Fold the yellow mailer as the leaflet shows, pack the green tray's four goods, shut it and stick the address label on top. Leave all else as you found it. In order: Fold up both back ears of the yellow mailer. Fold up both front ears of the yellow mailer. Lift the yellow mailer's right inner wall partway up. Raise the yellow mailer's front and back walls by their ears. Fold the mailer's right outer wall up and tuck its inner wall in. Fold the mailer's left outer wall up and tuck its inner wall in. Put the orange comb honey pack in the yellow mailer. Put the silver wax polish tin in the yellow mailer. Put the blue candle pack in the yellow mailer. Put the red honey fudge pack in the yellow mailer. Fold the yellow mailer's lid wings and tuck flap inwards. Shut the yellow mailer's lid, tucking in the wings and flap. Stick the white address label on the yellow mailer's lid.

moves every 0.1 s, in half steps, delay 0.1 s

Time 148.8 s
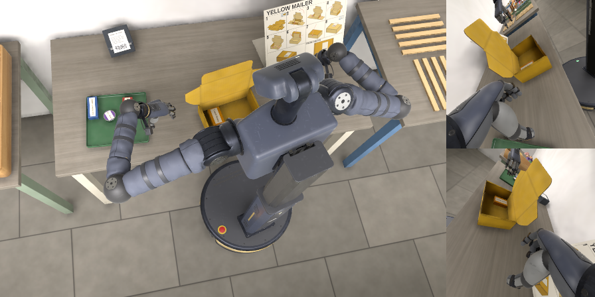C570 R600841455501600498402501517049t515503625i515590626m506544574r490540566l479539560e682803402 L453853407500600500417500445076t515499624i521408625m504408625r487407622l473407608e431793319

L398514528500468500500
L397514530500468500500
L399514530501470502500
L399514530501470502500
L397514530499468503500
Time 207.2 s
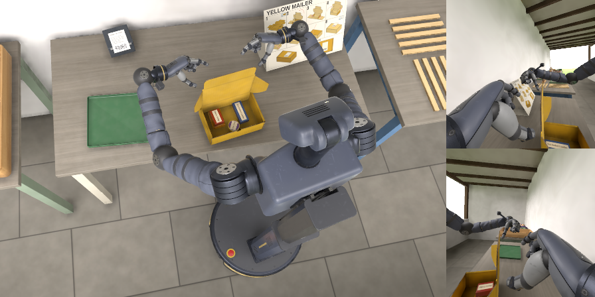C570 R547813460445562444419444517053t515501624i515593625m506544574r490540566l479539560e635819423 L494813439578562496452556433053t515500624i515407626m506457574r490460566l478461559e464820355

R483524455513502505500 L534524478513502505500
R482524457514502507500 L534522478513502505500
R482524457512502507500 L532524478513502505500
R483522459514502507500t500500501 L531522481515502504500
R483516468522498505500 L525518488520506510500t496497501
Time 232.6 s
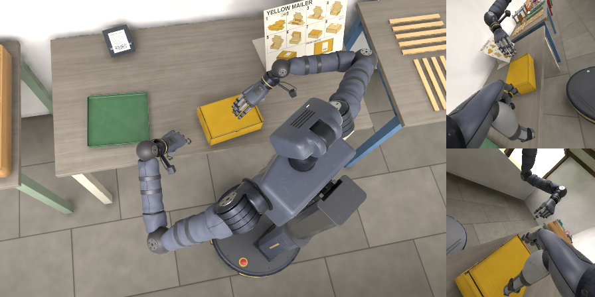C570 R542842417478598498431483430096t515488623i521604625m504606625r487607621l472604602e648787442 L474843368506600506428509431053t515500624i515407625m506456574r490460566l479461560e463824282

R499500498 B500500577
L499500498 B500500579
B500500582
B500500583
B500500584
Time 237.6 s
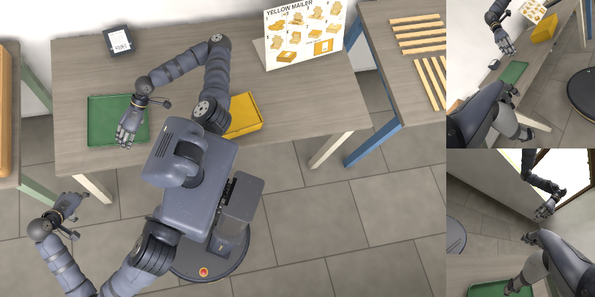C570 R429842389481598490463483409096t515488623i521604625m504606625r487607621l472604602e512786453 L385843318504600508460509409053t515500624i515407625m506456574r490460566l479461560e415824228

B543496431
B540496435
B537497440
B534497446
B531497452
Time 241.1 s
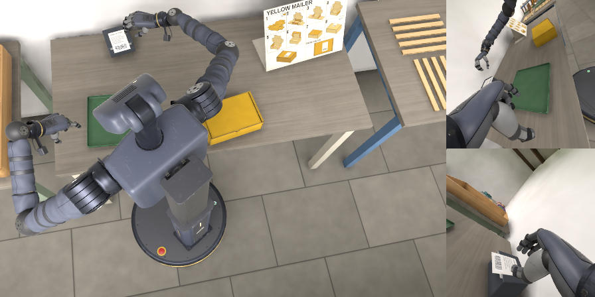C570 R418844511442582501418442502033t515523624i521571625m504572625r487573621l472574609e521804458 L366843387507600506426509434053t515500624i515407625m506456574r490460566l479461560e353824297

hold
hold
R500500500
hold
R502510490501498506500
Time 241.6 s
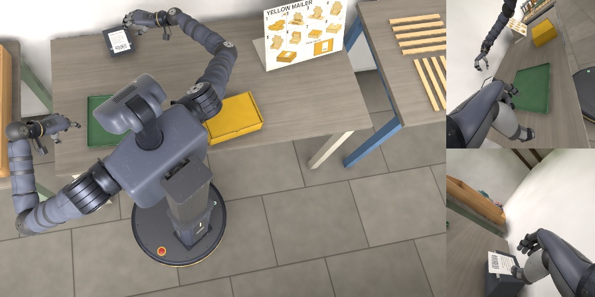C570 R418844512442581502419442503035t515522624i521572625m504572625r487573621l472574609e520805458 L366843386507600506426509434053t515500624i515407625m506456574r490460566l479461560e353824297

R507526472500498520500
R512540459501498530500e509580447
R513544456502500532500e498594435
R510550460501500530500e484590432
R502552466499500531500e461582436
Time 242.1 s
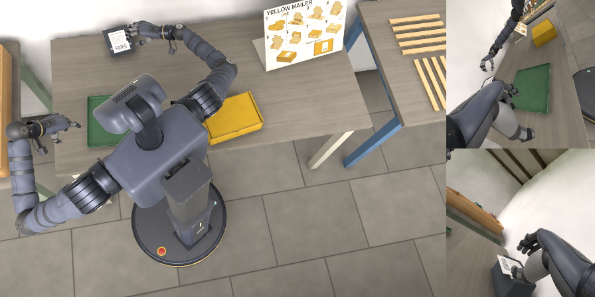C570 R419852504426567502433426501035t515522624i521572625m504572625r487573621l472574609e521819449 L366843387507600506426509434053t515500624i515407625m506456574r490460566l479461560e353824297

R488556479500498529500e433566452
R469558495501498522500e407538480
R458548509500500513500e408510506
R461524516501500506500
R473508522
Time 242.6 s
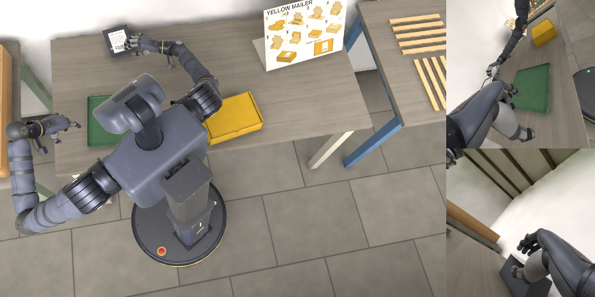C570 R412865501413550502450413501035t515522624i521572625m504572625r487573621l472574609e502833439 L366843387507600506426509434053t515500624i515407625m506456574r490460566l479461560e353824297

R478502524
R483500519
hold
hold
hold
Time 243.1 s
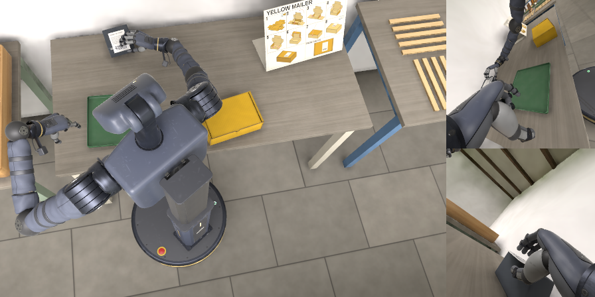C570 R408866505413550502450413500035t515522624i521572625m504572625r487573621l472574609e491828445 L366843387507600506426509434053t515500624i515407625m506456574r490460566l479461560e353824297

Rt500504500i500495500m500495500r500496500l500495500
R500500500
Rt500504500i500495500m500495500r500496500l500495500
Rt500504500i500495500m500495500r500496500l500495500
Ri500495500m500495500r500496500l500495500
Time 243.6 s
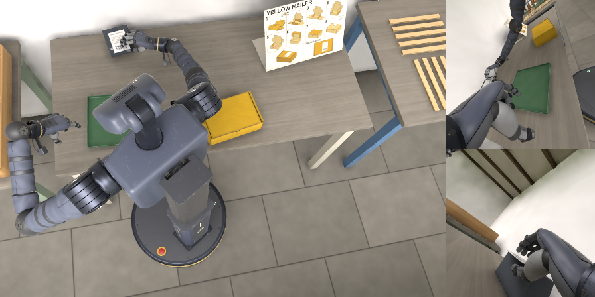C570 R408866505413550502450413501026t515526624i521567625m504567625r487568621l472569609e491829445 L366843387507600506426509434053t515500624i515407625m506456574r490460566l479461560e353824297

Rt500503500i500495500m500495500r500496500l500495500
Rt500504500i500495500m500495500r500496500l500495500
Rt500504500i500495500m500495500r500496500l500495500
Rt500504500i500495500m500495500r500496500l500494500
Rt500504500i500495500m500495500r500496500l500494500
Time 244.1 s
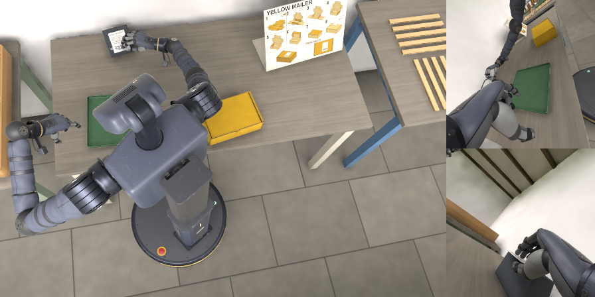C570 R408866505413550502450413501012t515532624i521559626m504559626r487562621l472561609e491829445 L366843387507600506426509434053t515500624i515407625m506456574r490460566l479461560e353824297

Rt500504500i500495500m500495500r500496500l501494500
Rt500504500i500494500m500494500r500496500l501495500
Rt500504500m500499499r500495500
Rt500504500i500499499r500495500
Rt500504500m500501499r500495500
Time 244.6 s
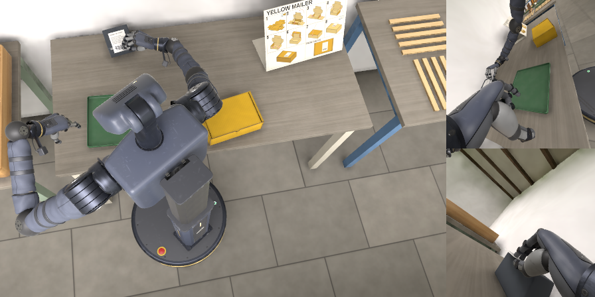C570 R408865505413550502450413500001t515537624i521553626m504554626r487555621l473553609e491829445 L366843386507600506426509434053t515500624i515407625m506456574r490460566l479461560e353824297

Rt500502500i500499499r500496500l500499500
Rt500505498i500494498m500497499r500498499l500496500
Rt501510496i499490497m500496498r501497499
Rt501513495i499489497m500495498r501496498
Rr501497499
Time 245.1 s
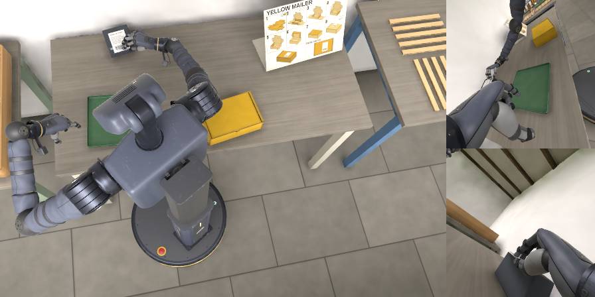C570 R408865505413550502450413500000t515540624i521552625m504554625r487553622l473549609e491829445 L366843386507600506426509434053t515500624i515407625m506456574r490460566l479461560e353824297

hold
Ri499492497m500497499
hold
hold
R500488500
R502472499
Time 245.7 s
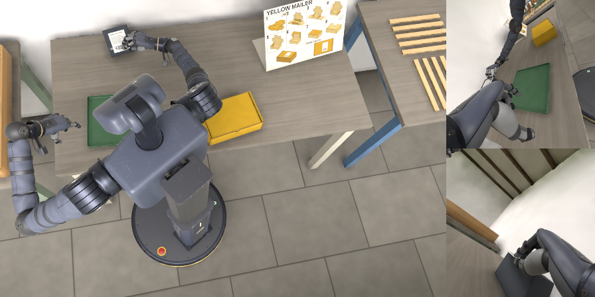C570 R408865505413550502450413500000t515539624i521551626m504553625r488553622l473549609e491829445 L366843386507600506426509434053t515500624i515407625m506456574r490460566l479461560e353824297

R503460496
R505454491
R506446489
R505442487e548500495
R504430485e555494499
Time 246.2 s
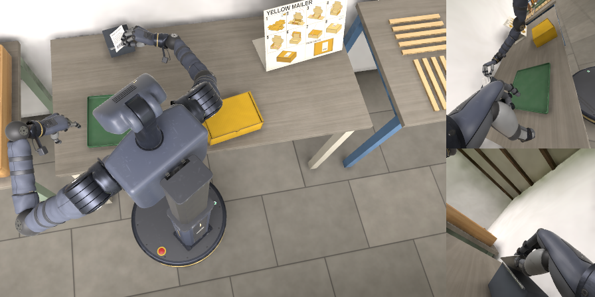C570 R409855504414550502450414500000t515541624i520551626m504552625r488552622l473549609e501831442 L366843386507600506426509434053t515500624i515407625m506456574r490460566l479461560e353824297

R504422476498498501500
R499446450498494501500
R488480422500488500500
R481496407501486502500
R481498407501486502500e526512475
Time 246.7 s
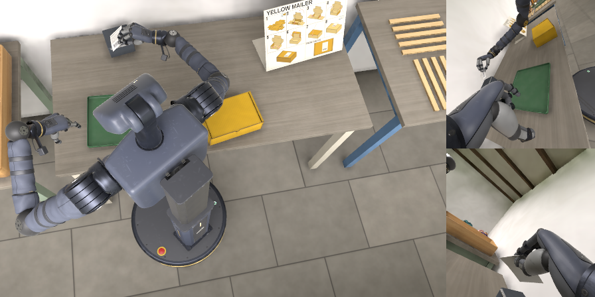C570 R408840492414551498449414499000t515541624i520551626m504552625r488552622l473549609e514831439 L366843386507600506426509434053t515500624i515407625m506456574r490460566l479461560e353824297

R484498408500486500500t502511496m501499499r500498499e524508480
R484498408500486500500e519508480
R484498408498486501500e515510480
R484498408498484501500e512510483
R484498408500484500500e508508485
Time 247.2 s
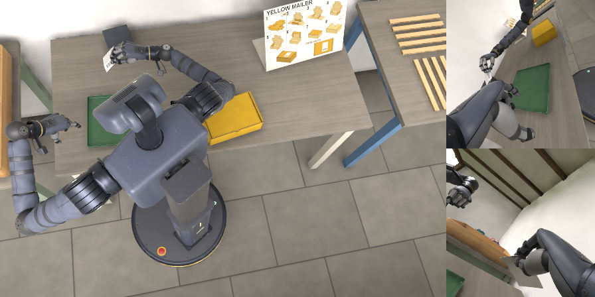C570 R403840467415550487450414493000t515541624i520551626m505552624r488551621l473549609e520834433 L366843387507600506426509434053t515500624i515407625m506456574r490460566l479461560e353824297

R482498409500486500500e507508486
R482498409500486500500e502508486
R484498408500486500500e500508487
R483496407500486500500e497508488
R484498415500486500500e494508492
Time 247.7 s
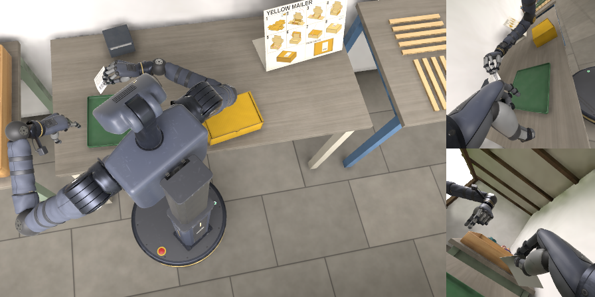C570 R399839441417550476452414486000t515541624i520551626m505552624r488551621l473549609e522836429 L366843387507600506426509434053t515500624i515407625m506456574r490460566l479461560e353824297

R491498447e494504496
Re497500499
R500500500
hold
hold
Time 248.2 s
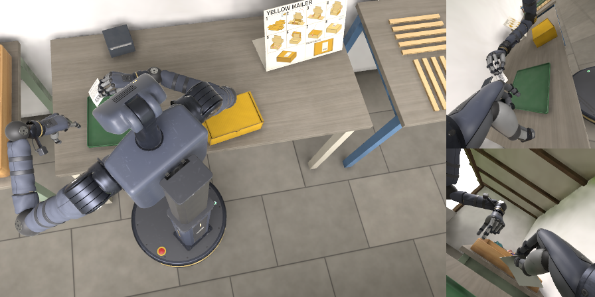C570 R396839429419550471453414483000t515541624i520551626m505552624r488551621l473549609e521837428 L366843386507600506426509434053t515500624i515407625m506456574r490460566l479461560e353824297

R500500500501498502500
B499500502
B496500507
B491500515
B486500523
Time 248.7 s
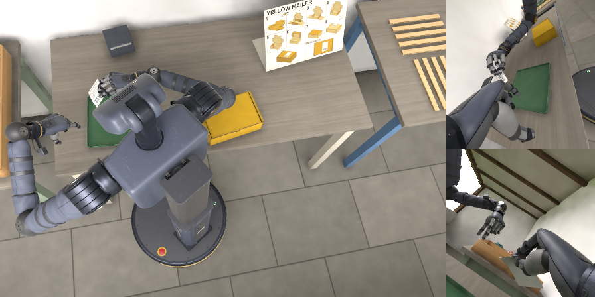C570 R396839428419550469454413482000t515541624i520551626m505552624r488551621l473549609e520838427 L366843385507600506426509433053t515500624i515407625m506456574r490460566l479461560e354824296

B482500530
R500498496t503510496i500491496m499500500r500498499 L500498496 B478499537
B473499544
B469499549
B466498555
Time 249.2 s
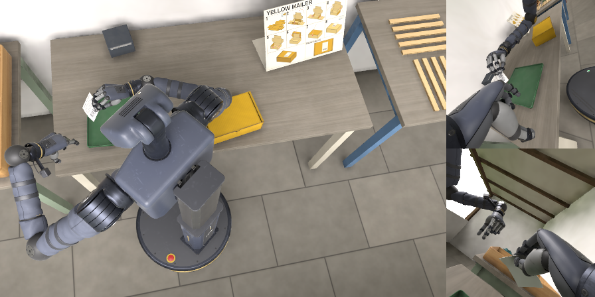C570 R392839411423550459456413476000t516541623i521551626m504553624r487551621l473549609e516838426 L368843365506600506435509424053t515500624i515407625m506456574r490460566l479461560e368824274

B463498562
B460498566
L502500499 B457497570
R502498499 B455497576
B453497577
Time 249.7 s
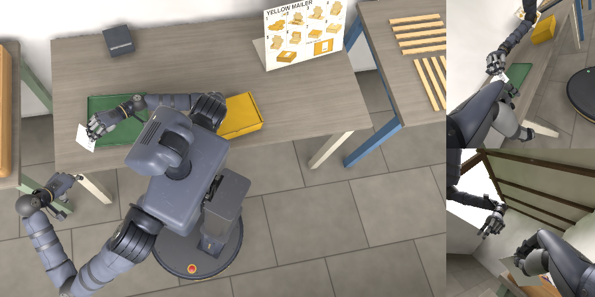C570 R393839377435550442463413466000t516541623i522551625m504553624r487551621l473549609e509838421 L380843326504600508455509411053t515500624i515407625m506456574r490460566l479461560e401824239

L502498499 B452496579
Rt501510496 B451496582
R500500500 B450496582
B450496580
B451496581
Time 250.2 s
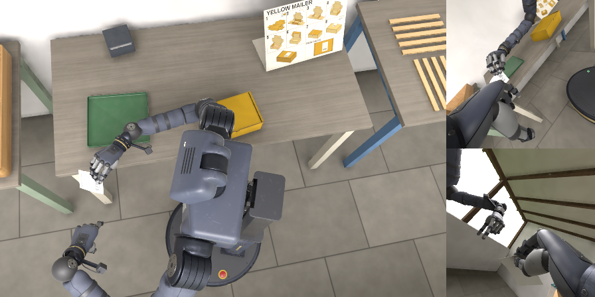C570 R404839335456550425475413457000t516541623i522551625m504553624r487551621l473549609e502838413 L408843283502600509484509402053t515500624i515407625m506456574r490460566l479461560e455824206

B452496580
B453496578
B454496574
B457496570
B459497566
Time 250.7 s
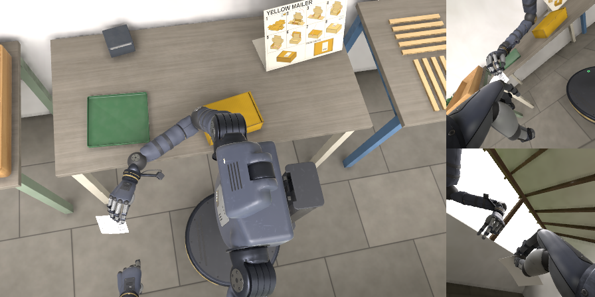C570 R428839299481550416489413451000t516541623i522551625m504553624r487551621l473549609e497838403 L448843251499600509515509402053t515500624i515407625m506456574r490460566l479461560e515824192

R499500503 B462497561
B465497556
B469498551
R498500501t500510497m501499500r501497499 L498500501 B473498543
B477498537
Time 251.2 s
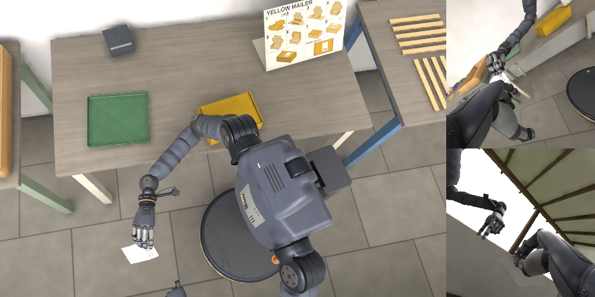C570 R454839278501550413501413450000t516541623i522551625m504553624r487551621l473549609e496838395 L484843236497600508538509408053t515500624i515407625m506456574r490460566l479461560e563824194

R496502502 B481498530
B485499522
B490499514
R497500504 L496502502 B495499508
B499499503
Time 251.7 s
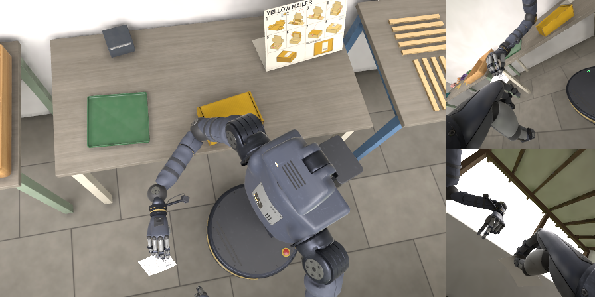C570 R467839271510550414507413450000t516540624i522551625m505552625r488550621l473549609e497838392 L501843232496600508547509412053t515500624i515407625m506456574r490460566l479461560e585824199

B500499498
R499500498 B500499491
B500499483
L501498502 B500499476
R499500503 B500499470
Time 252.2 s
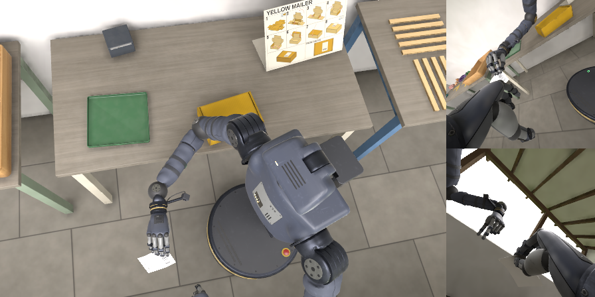C570 R466839274508550414505413450000t516540624i522551625m505552625r488550621l473549609e499838394 L499843234496600508545509411053t515500624i515407625m506456574r490460566l479461560e582824199

B500499464
L498500501 B500499459
B500499453
R501500502 B500499447
B500499442
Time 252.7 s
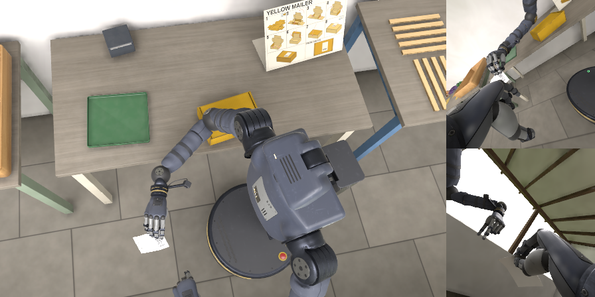C570 R460839290495550414498413450000t516540624i522551625m505552625r488550621l473549609e511838404 L487843246497600508532509406053t515500624i515407625m506456574r490460566l479461560e564824199

B499499438
L501500502 B499499434
R501500502500502500500 B499499430
B500499426
B499499424
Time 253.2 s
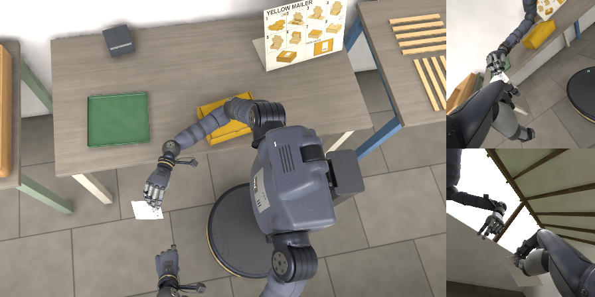C570 R457839319474550417486413452000t516540624i522551625m505552625r488550621l473549609e533838417 L472843269500600509508509401053t515500624i515407625m506456574r490460566l479461560e535824205

B499499422
L500498500 B499499419
L501498502 B499499417
B499499416
B499499415
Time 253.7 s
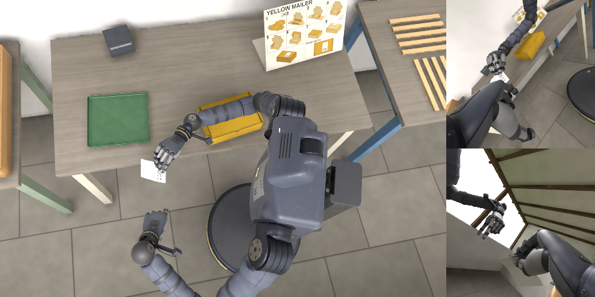C570 R462839354450550429472413459000t516540624i522551625m505552625r488550621l473549609e564838424 L462843302502600508478509403053t515500624i515407625m506456574r490460566l479461560e503824222

B499498415
B499498416
B499498417
B499498418
B499498420
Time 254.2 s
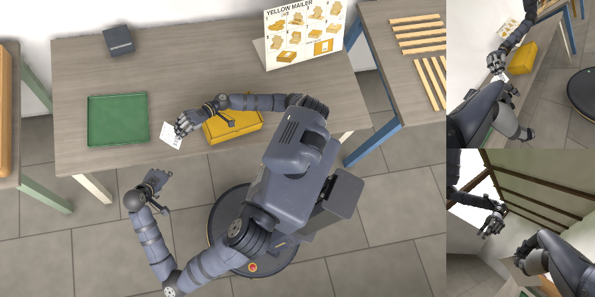C570 R478839388430550448460413470000t516540624i522551625m505552625r488550621l473549609e598838422 L462843338505600507448509415053t515500624i515407625m506456574r490460566l479461560e475824249

B499498422
B499498425
Rt501510496r500497498 B499498428
L499500498 B499498432
B499498436
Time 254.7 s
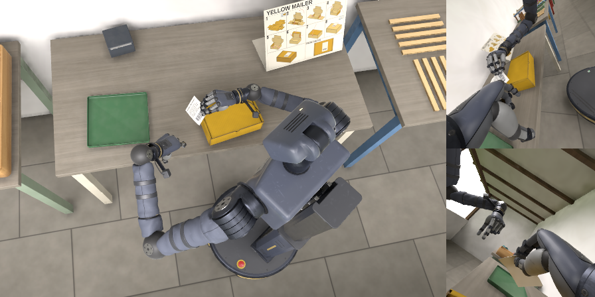C570 R502839413418550471453413483000t516540624i522551625m505552625r488550621l473549609e627838410 L472843370507600506426509434053t515500624i515407625m506456574r490460566l479461560e459824281

B498498441
Ri498490496m500498499r500499499 B498498446
R499498498 B498498450
B498497455
B498497461
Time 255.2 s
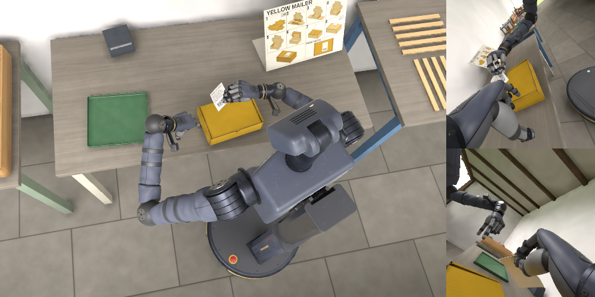C570 R524839426414550489451413493000t515540623i521551625m505552624r488550620l473549609e645838397 L485843391508600504413509451053t515500624i515407625m506456574r490460566l479461560e453824307

L499500498 B498497466
B498497472
R499500498 B498497479
B498497485
R497500499500498500500 L497500499 B499497491
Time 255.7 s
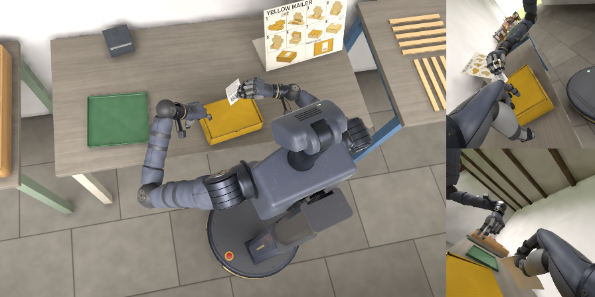C570 R537839431413550500450413499000t515540623i520551625m504551624r487550620l473549609e654838387 L495843401508600503408509462053t515500624i515407625m506456574r490460566l479461560e452824321

Rt502510497r501500500
R498500501
hold
hold
hold
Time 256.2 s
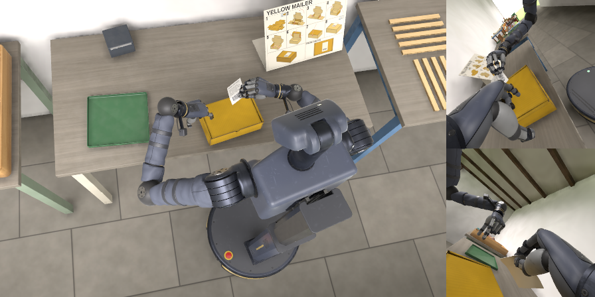C570 R539839431413550500450413500000t515540624i520551625m504552624r488551620l473549609e655838386 L496843402508600503407509464053t515500624i515407625m506456574r490460566l479461560e452824323

hold
R498500477500502500500 L517512532499500503500t500497500i500503500 B500500500
R495500456500504500500 L534522564498502505500t501493496i500510490
R496500469498504501500 L543524577497502508500t500489490i500512485
R500500491 L543526577497500508500t501488483i501511484
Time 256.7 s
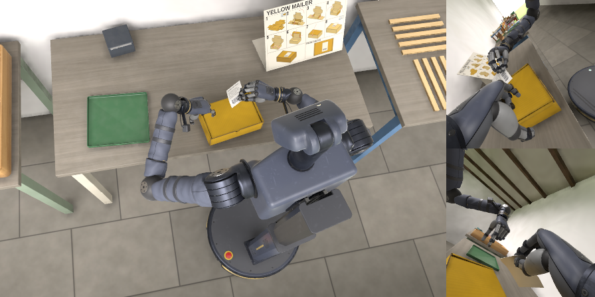C570 R538839427413550502450413500000t515540624i520551625m504552624r488551620l473549609e656838384 L499846409506600502407507464047t515496624i515412624m506456574r490460566l479461560e455825331

R500500500500500500500 L542526575499500507500t500491486i500502492
L539524568499502507500t500496492i501503496
Rr499500500 L524514542t499499500i500501499
L509504514t500495500i501507498m500500498r500500498l500500498
L500498500t500498499i500501499m500501500r499500500l501500500
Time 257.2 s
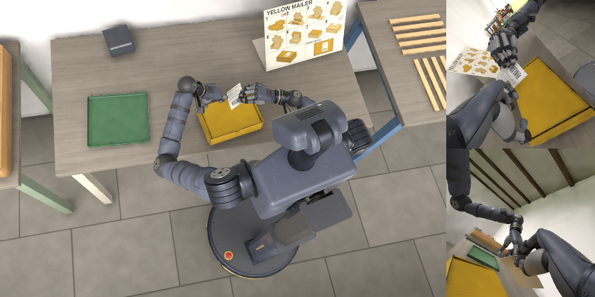C570 R538839426413550502450413501000t515540624i520551625m504552624r488551620l473549609e656839383 L509852426500600499406500465029t516484607i516423608m506456574r490460566l479461560e465826349

Lt500496498i500503499m500500498r500500499l500500499
R501504497 Lt500502499i499497501m500500501r500500501l500500501
R504524494
R506544489
R507550481500498500500m500498498
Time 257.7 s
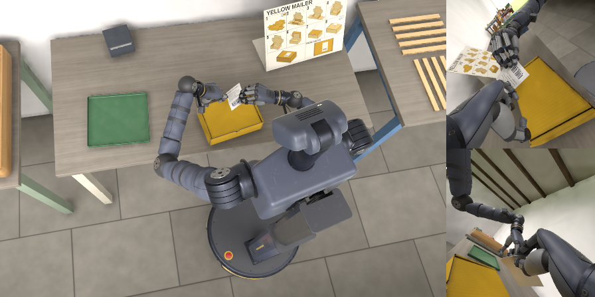C570 R538841425413550502450413501000t515540624i520551625m504552624r487551620l473549609e656839381 L509852427500600500406500465026t516482606i516424607m506457574r490460566l478461559e465826349

R508548479e496510473
R508544479e501506473
R509540476
R509534476
R508528479t501508497i500493497m500498499
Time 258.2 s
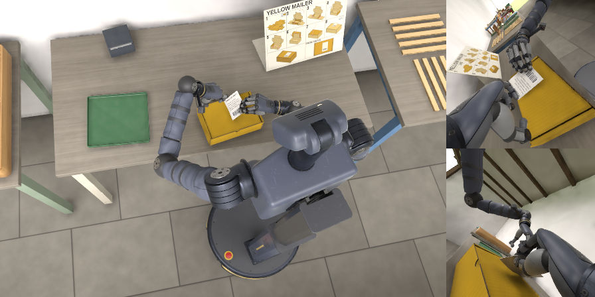C570 R540854419413550501450413501000t515540624i520551625m504552624r487551620l473549609e655842372 L509852427500600500406500465027t516483606i516423608m506457574r490460566l478461559e465826349

R505516487t500503499i500498499m500499500
Rt500499500i500501500m500501500r500501500l500501500
R500496500t500498500i499502500m500502500r500503500l500503500
Rt500496500i500503500m500504500r500504500l500504500
R500496500t500495500i500504500m500505500r500505500l500505500
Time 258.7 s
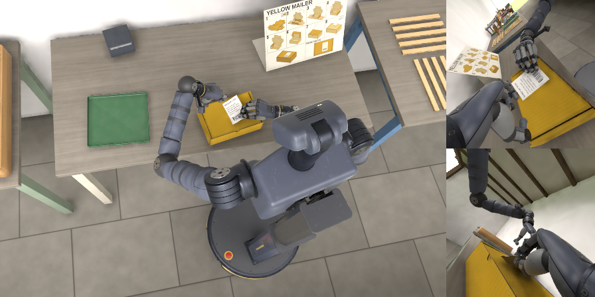C570 R541857416413550501450413501000t515539624i520553626m504553624r487552620l473550609e655843369 L509852427500600500406500465027t516483606i516423608m506457574r490460566l478461559e465826349

R500496500t500488501i500512500m500510501r500512501l499515500
R500496500t500487500i500511500m500509501r500509501l500513500
Rt500488500m500507501r500508501l500508500
Rt500492500i501503500l500505500
hold
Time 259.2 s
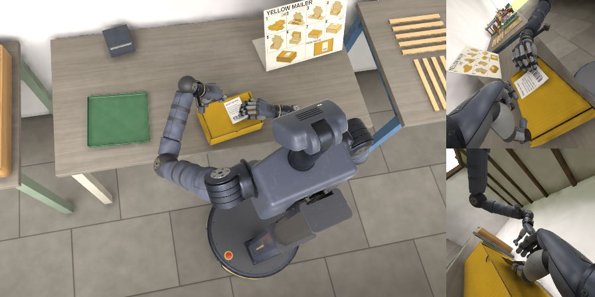C570 R541856416413550501450413501025t515525624i520565625m504564625r487564621l472565609e655843369 L509852427500600500406500465027t516483606i516423608m506457574r490460566l478461559e465826349

Rt500499500l500503500
Rt500501500m500501500
R499500498t500502500 L507502501497500499500
R495500494t500503500 L529510506487500495500
R490500489t500503500 L551516509473500490500
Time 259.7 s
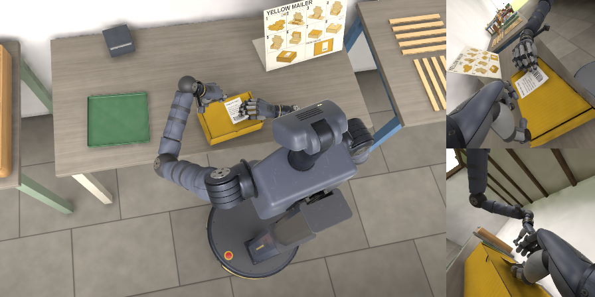C570 R541856416413550501450413501029t515522624i521566625m504566625r487566622l472568609e655843369 L509852427500600500406500465027t516483606i516423608m506457574r490460566l478461559e465826349

R493504494t500503500 L561520513468500488500
R498506501t500503500 L563520512468500488500
R499506503 L562522511468500488500
R498504501 L554524508473500489500
R500504500t500501501 L538532500483500492500
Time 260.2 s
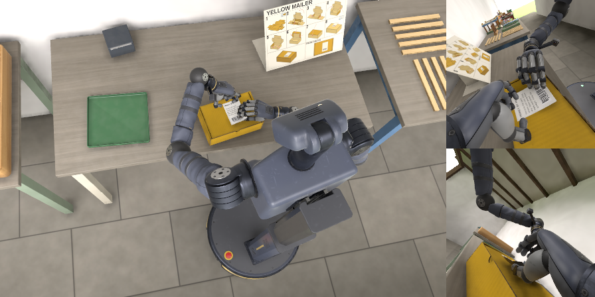C570 R540857415413550501450413501025t515526624i521566625m504566625r487566622l472568609e654843368 L525857429511595471406500465027t516483606i516423608m506457574r490460566l478461559e477826362

L521538492492500497500
L509534491
L504526494
L502520495
L500520496
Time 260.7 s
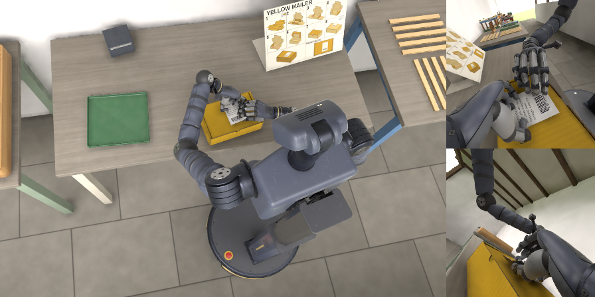C570 R540858415413550501450413501024t515527625i521566625m504566625r487566622l472568609e653844368 L531866427514592463406500465027t516483606i516423608m506457574r490460566l478461559e482828364

Rt500500499 L500522496
L502528495
hold
Rt502502499 L501528493i500500501
hold
